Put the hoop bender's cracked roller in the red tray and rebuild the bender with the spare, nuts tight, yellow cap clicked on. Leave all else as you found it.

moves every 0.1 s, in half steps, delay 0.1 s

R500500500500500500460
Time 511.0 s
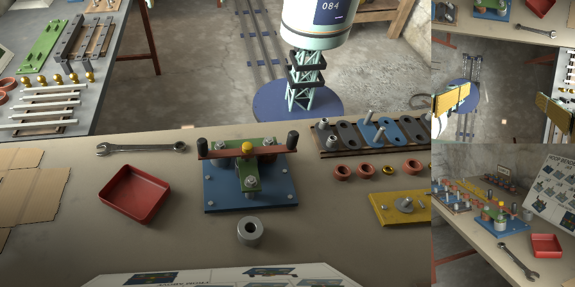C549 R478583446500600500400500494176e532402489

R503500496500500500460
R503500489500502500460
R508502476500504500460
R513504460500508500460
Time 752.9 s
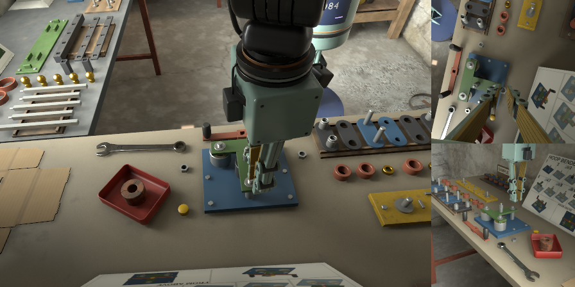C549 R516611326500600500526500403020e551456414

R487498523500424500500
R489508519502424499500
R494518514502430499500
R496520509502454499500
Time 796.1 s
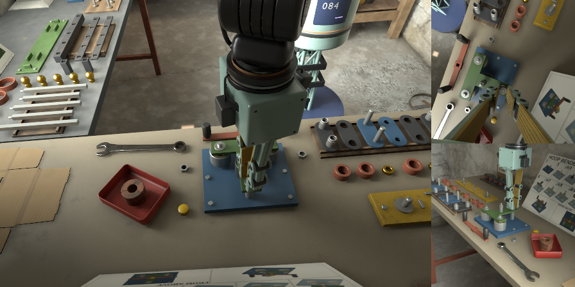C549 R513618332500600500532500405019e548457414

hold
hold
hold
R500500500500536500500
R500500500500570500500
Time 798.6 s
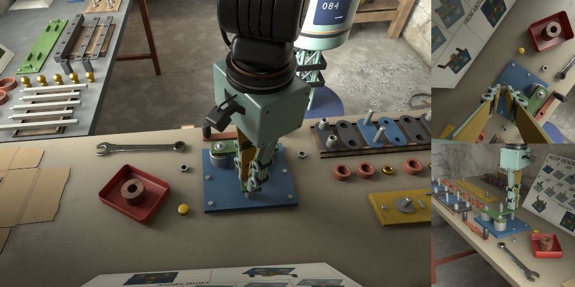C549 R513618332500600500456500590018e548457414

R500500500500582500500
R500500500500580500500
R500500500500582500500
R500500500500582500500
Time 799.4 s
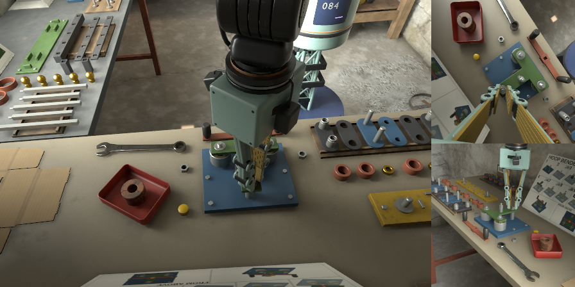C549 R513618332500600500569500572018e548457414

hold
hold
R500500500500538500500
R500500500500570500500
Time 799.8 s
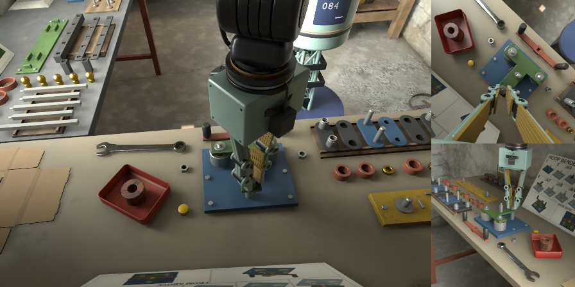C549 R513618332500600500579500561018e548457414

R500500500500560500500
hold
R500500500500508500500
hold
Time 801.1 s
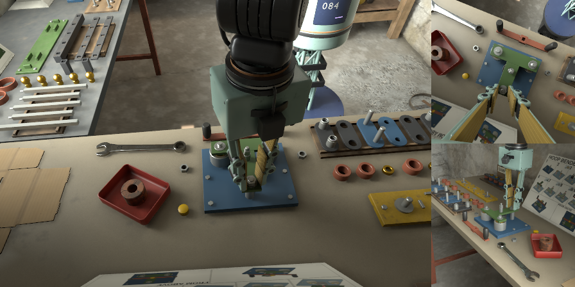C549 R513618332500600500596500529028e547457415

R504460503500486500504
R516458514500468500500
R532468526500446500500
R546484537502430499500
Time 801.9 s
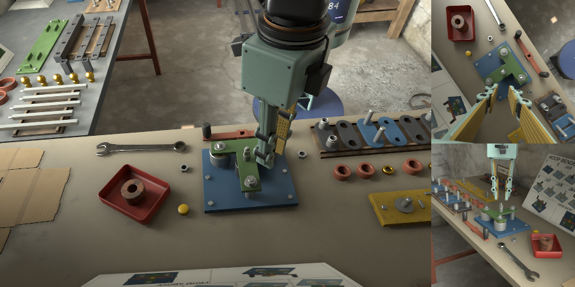C549 R525609341499600499556501583032e555443421

R551512541504422498500
R551516543504422498500
R549518542504422498500
R550522540502424499500
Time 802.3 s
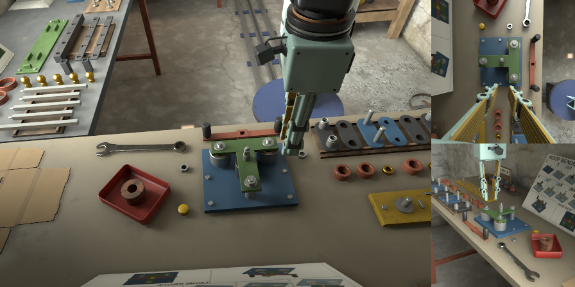C549 R536612351499600500501500600032e561437423

R548530536502424499500
R537536533502432499500
R525542523503442496500
R515536512503464496500
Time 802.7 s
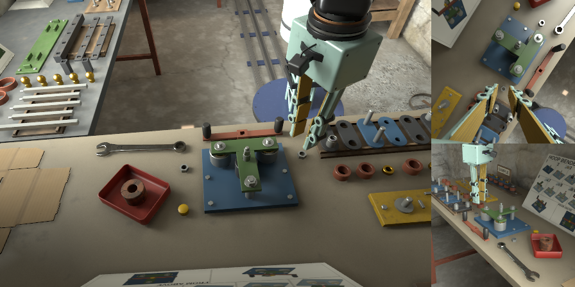C549 R545618359499600499448500585032e565436423

R506524504502486499500
R501510502
R498504501500500500500
hold
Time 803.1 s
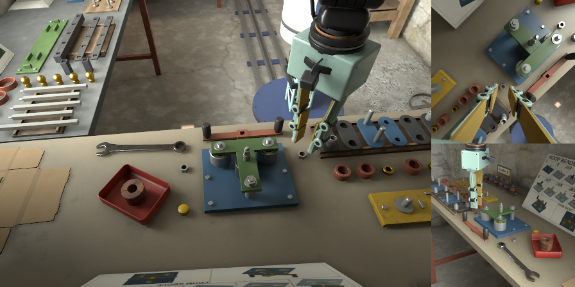C549 R547624360500600500434499575032e565440420

hold
R502514499
R502528499
R502540499
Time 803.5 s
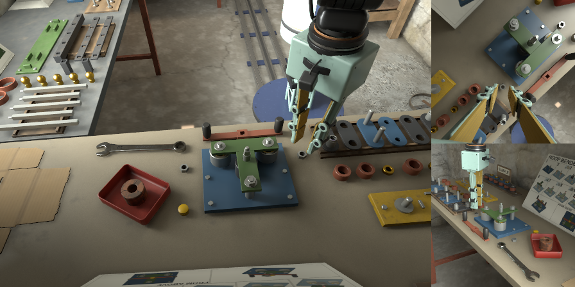C549 R547626360500600500434500575032e565442419

R500540500
R500534500
R500524500
R500510500
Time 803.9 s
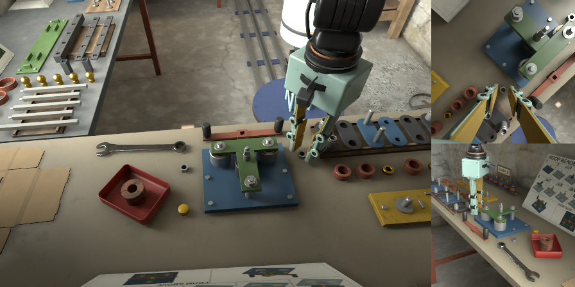C549 R547633360500600501434499575032e564446416

hold
hold
R500500500500500500468
hold
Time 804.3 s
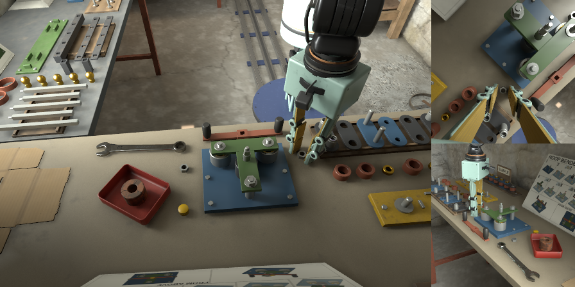C549 R547634360500600500434500575032e564447415

hold
hold
hold
hold
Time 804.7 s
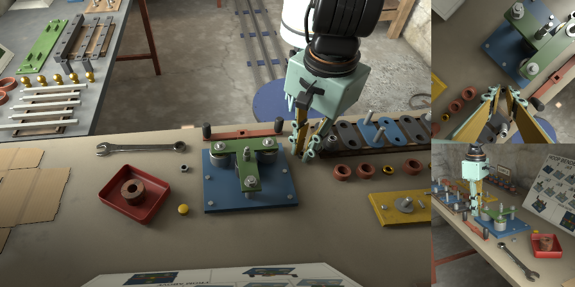C549 R547635360500600500434500575018e564447415

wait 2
R500494500
R499486498500496500500
R499472498500484500500
R498462501500466500500
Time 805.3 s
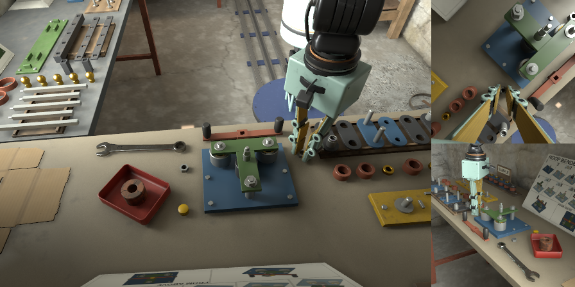C549 R547633360500600500433500575018e564446416

R496462502502446499500
R496470500502430499500
R493474499502422499500
R493474499500422500500
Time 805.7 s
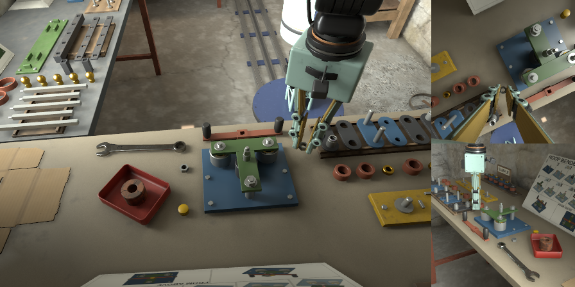C549 R547626360500600500411500545018e564441420

R490474498500422500500
R487476497500422500500
R486476498502422499500
R483476497502422499500
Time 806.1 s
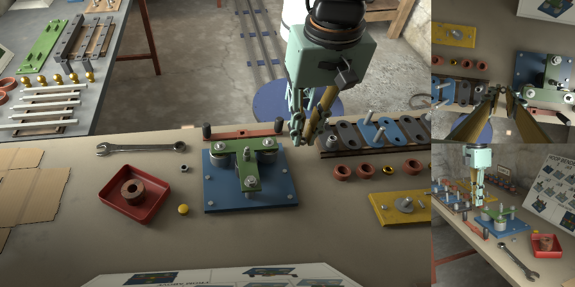C549 R545620360500600500401500487018e564437422

R481478498500422500500
R481480498500422500500
R479482499500422500500
R479484498500420500500
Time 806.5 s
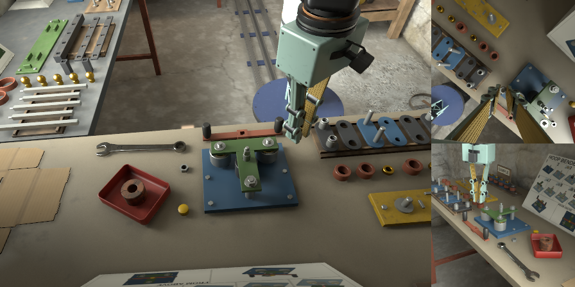C549 R540615360500600500429500429018e562435425

R476484497500420500500
R476486497500422500500
R476486497500422500500
R474488498500422500500
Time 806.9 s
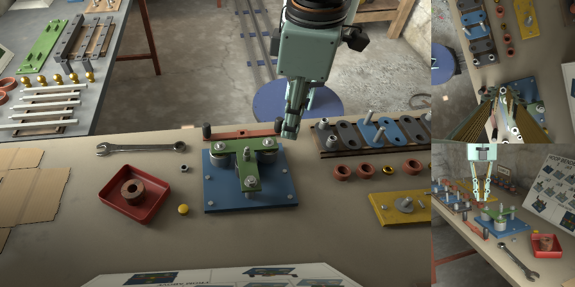C549 R536612359500600501475501403018e560434427

R474490498498422501500
R474492498498422501500
R473496496499422503500
R473500496501422502500
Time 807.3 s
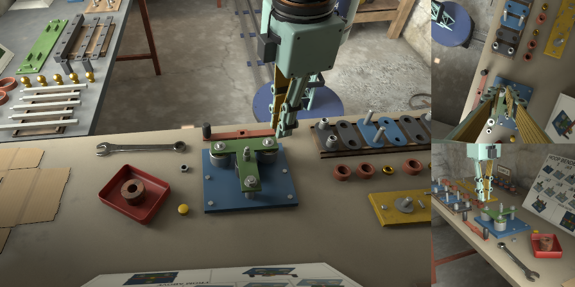C549 R530610358500600500532500405018e557434428

R479512498500424500500
R484522499500430500500
R490522498498454501500
R497518499498480501500
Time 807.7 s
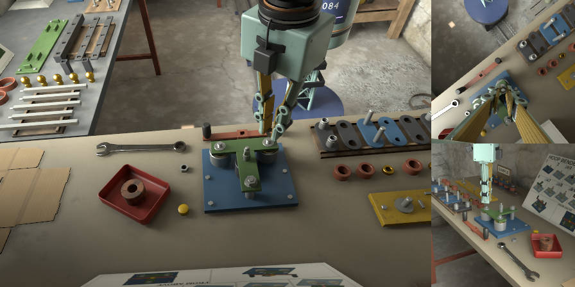C549 R526612358500600500578500437018e554436427

hold
hold
hold
R500500500
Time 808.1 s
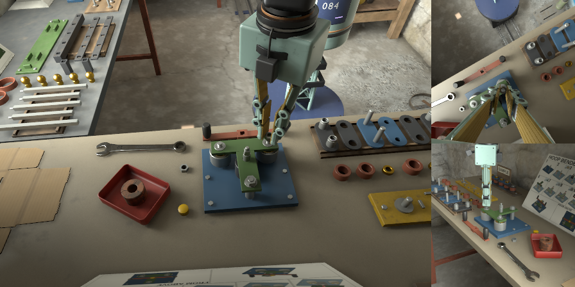C549 R525614358500600500583500445018e553437426

R500502500502498499500
R500506500
R500510500
R500510500
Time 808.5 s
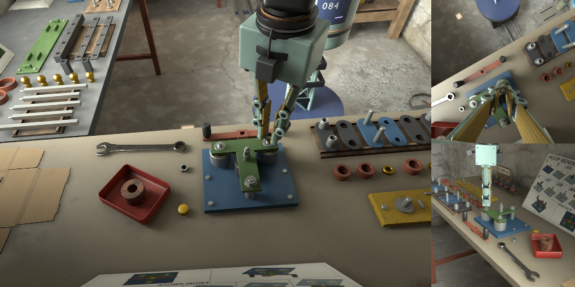C549 R525615358500600500584500445018e553438426

R500508500
hold
hold
R500504500500534500500
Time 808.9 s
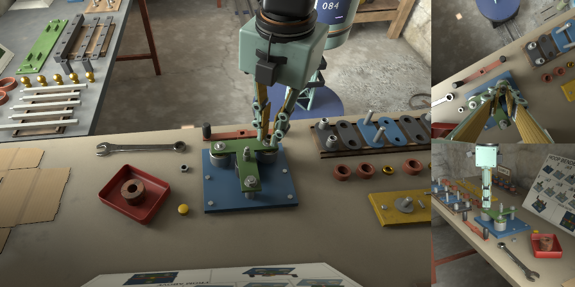C549 R525616358500600501584500445018e553439425

R500504500500568500500
R500504500500580500500
R500504500500580500500
R500504500500580500500
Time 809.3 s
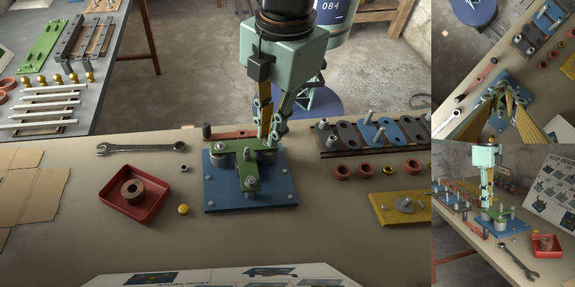C549 R525616358500600500550500414018e553439425

R500504500501582502500
R502504499501582502500
R502504499500582500500
R499504498500580500500
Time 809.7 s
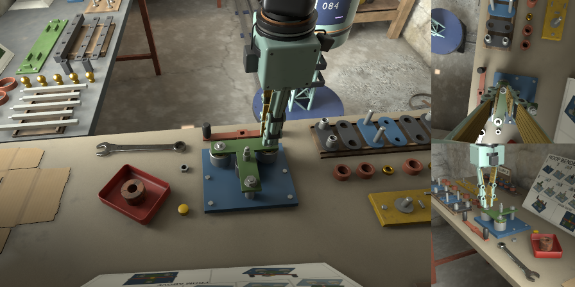C549 R525616358500600500500500400018e553439425

R499504498500582500500
R501504497500582500500
R501504497500580500500
R501504497498580501500
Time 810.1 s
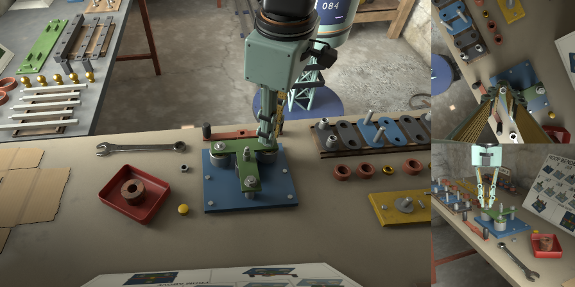C549 R525616358500600501443501418018e553439425

R499504498498582501500
R499504498500582500500
R499504498500582500500
R501504497498580501500
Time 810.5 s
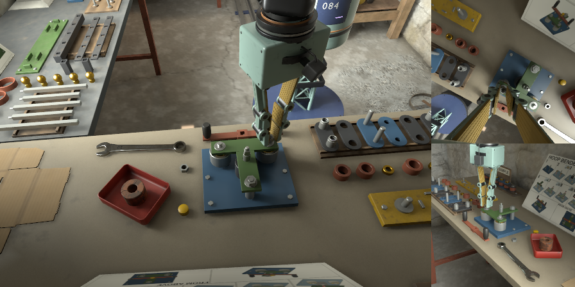C549 R525616358500600501404500472018e553439425

R501504497498580501500
R499504498500582500500
R498504496500582500500
R498504496500580500500
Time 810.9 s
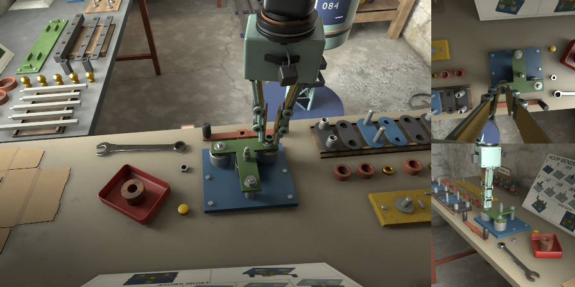C549 R525616358500600501403500524018e553439425

R498504496498580501500
R499504498498582501500
R499504498500582500500
R498504496500582500500
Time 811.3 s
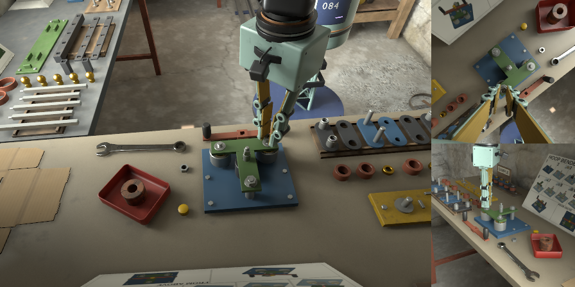C549 R525616358500600500433500574018e553439425

R499504498498582501500
R499504498499582503500
R497504499500580500500
R497504499500580500500
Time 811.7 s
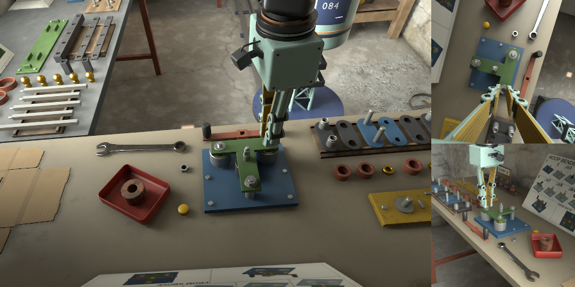C549 R526616358500600500488500599018e553439425

R497504499500582500500
R499504498501582502500
R497504499500582500500
R497504499500582500500
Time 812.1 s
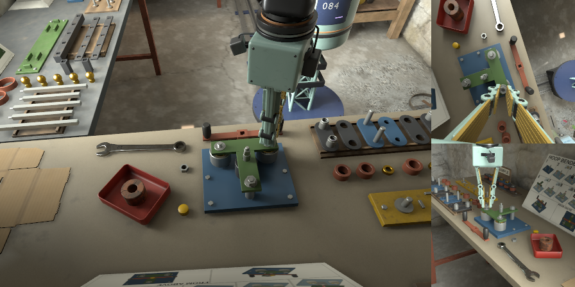C549 R525616358500600500546499589018e553439425

R497504499500582500500
R497504499501580502500
R497504499501580502500
R500504500501582502500
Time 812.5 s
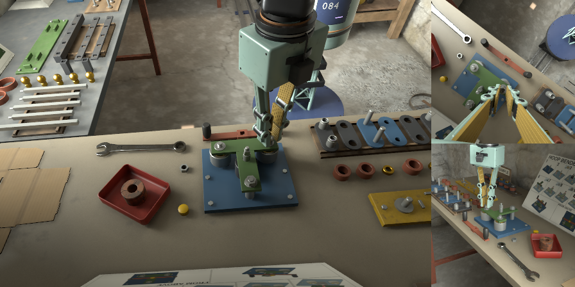C549 R525616358500600501591499541018e553439425

R500504500498582501500
R498504501500576500510
R498502501500550500500
R500502500501522502500
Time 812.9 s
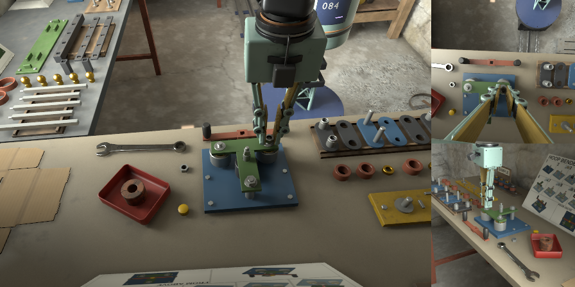C549 R525616358500600500600500490018e553439425

R500502500
hold
hold
hold
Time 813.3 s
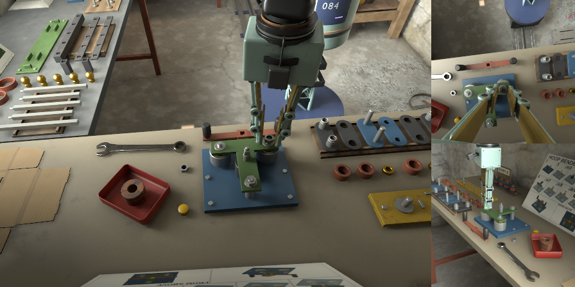C549 R525617358500600501598500481028e553439425

hold
hold
R500500500500466500500
R500500500499432498500
R500500500499418498500
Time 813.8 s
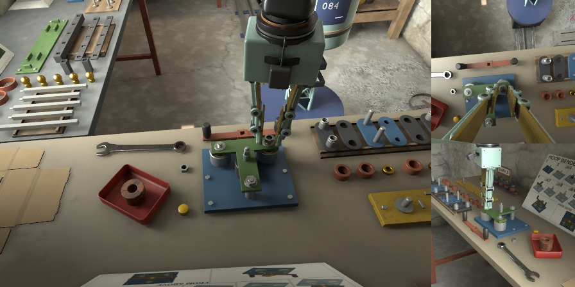C549 R525617358500600500600500490028e553439425

R500498500500418500500
R500500500500418500500
R500500500500418500500
R500500500500418500500
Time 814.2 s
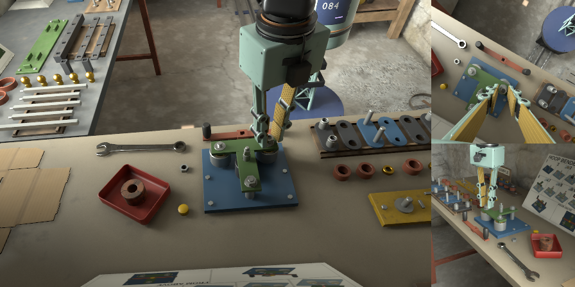C549 R525616358500600500587500549028e553439425

R500498500500418500500
R500500500500418500500
R500500500500418500500
R500500500500418500500
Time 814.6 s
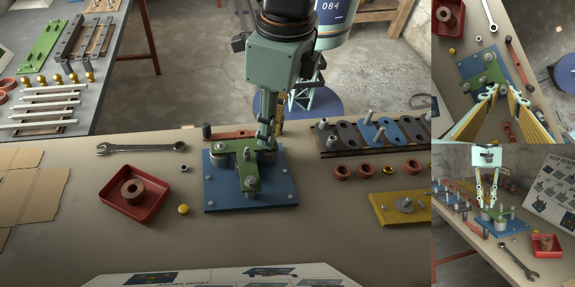C549 R525616358500600500542500591028e553439425

R500500500500418500500
R500500500500420500500
R500500500500420500500
R500500500500418500500
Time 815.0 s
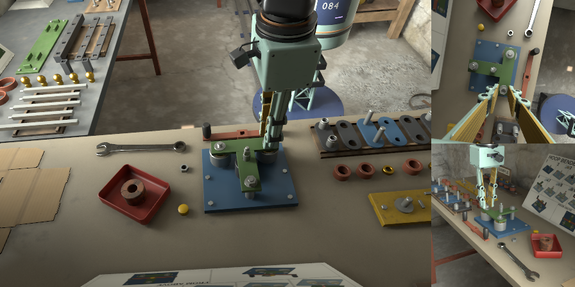C549 R525616358500600500482500598028e553439425

R500500500502418499500
R501500502502418499500
R500500500500418500500
R500500500500418500500
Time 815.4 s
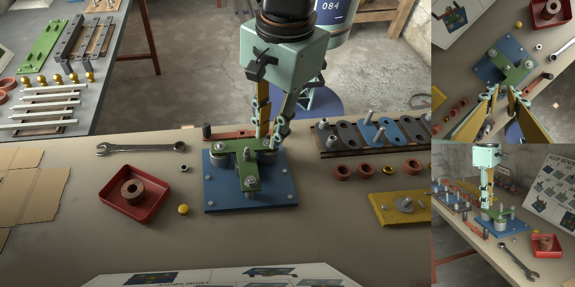C549 R525616358500600501428500570028e553439425

R500500500500418500500
R500500500500418500500
R500500500500418500500
R500498500500418500500
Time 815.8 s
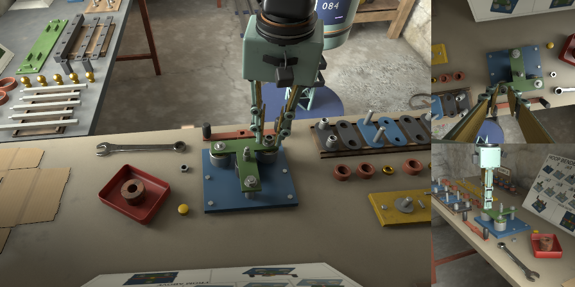C549 R525616358500600500401500515028e553439425

R500500500500418500500
R500500500499420498500
R500500500500418500500
R500500500500418500500
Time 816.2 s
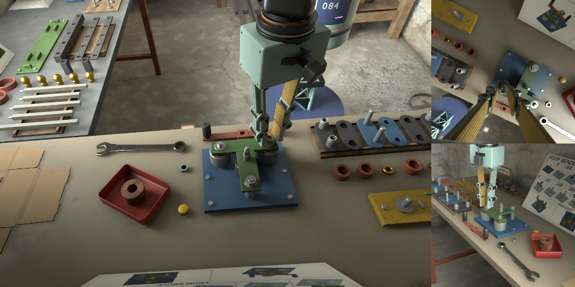C549 R525616358500600500411500455028e553439425

R502500499500418500500
R500500500500418500500
R500498500500418500500
R500498500500420500500
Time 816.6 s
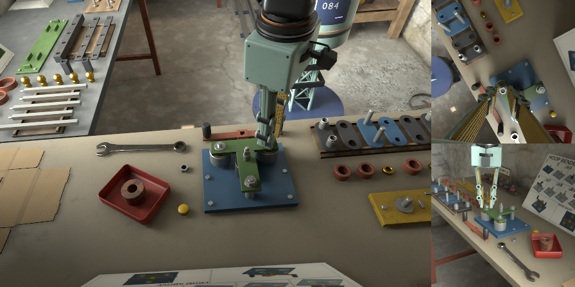C549 R525616358500600500453500412028e553439425

R500500500500420500500
R500500500500418500500
R500500500500428500472
R500500500500458500500
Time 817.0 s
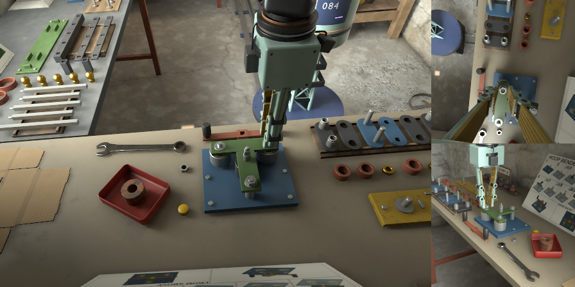C549 R525616358500600500513500401028e553439425

R500500500500484500500
hold
hold
hold
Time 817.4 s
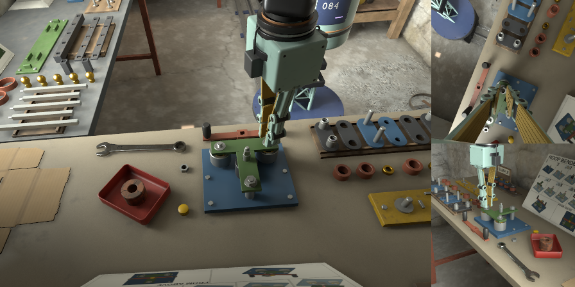C549 R525616358500600500532500405018e553439425

hold
R500500500500534500500
R500500500500568500500
R500500500500582500500
R500500500500582500500
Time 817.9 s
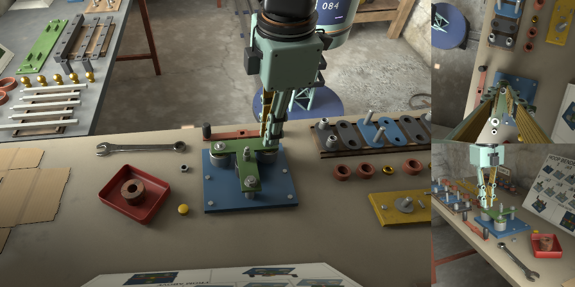C549 R525616358500600500500500400018e553439425

R500500500500582500500
R500500500500582500500
R500500500500582500500
R500500500500580500500
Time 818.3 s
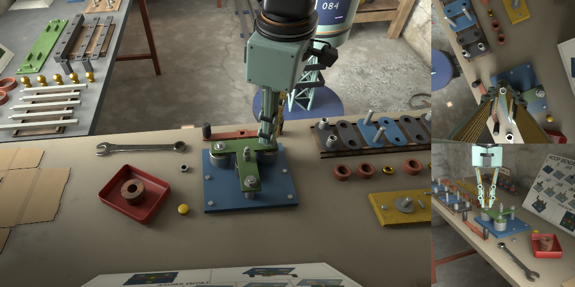C549 R525616358500600500448500414018e553439425

R500500500500582500500
R500500500500582500500
R500500500500582500500
R500500500500582500500
